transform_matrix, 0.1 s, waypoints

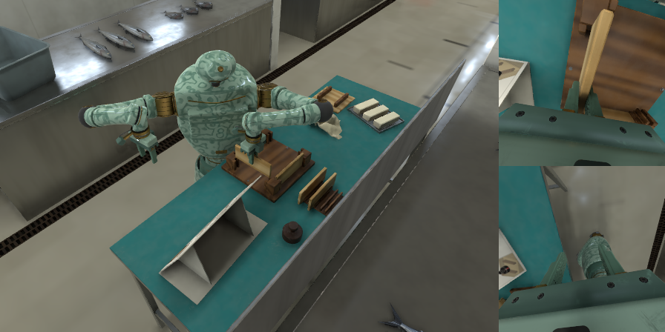R 399 -305 201, 0 0 -100, -70 -71 -1, 60. L 408 125 128, 0 -1 -100, -65 76 -1, 12. Base. Camera 1451 -45 1162, -69 10 -71, 15 99 0
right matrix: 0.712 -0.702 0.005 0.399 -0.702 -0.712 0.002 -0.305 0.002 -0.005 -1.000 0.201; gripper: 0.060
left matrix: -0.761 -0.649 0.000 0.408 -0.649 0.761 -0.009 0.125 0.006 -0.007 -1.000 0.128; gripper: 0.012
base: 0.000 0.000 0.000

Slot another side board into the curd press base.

right matrix: 0.717 -0.697 0.011 0.400 -0.697 -0.717 0.000 -0.305 0.008 -0.008 -1.000 0.201
left matrix: -0.760 -0.649 -0.016 0.412 -0.649 0.761 -0.017 0.119 0.023 -0.003 -1.000 0.126; gripper: 0.000
